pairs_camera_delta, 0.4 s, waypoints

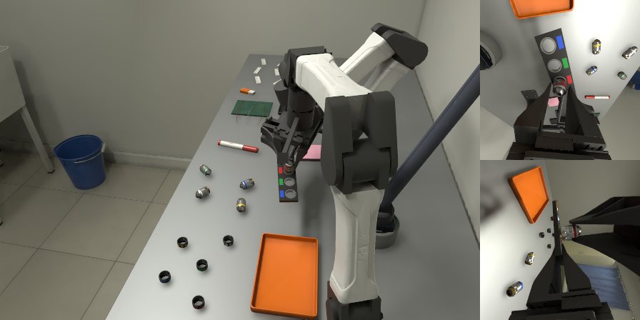R 112 3 925, -45 70 -56, -4 -65 -76, 7. L 114 6 877, 4 65 76, -88 -34 34, 31. Camera 687, -3 -81 -59

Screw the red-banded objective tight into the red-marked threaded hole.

R: grip=-7 | L: position x=+2 y=+0 z=+0 rotation rx=-2.2 ry=-31.1 rz=-36.5
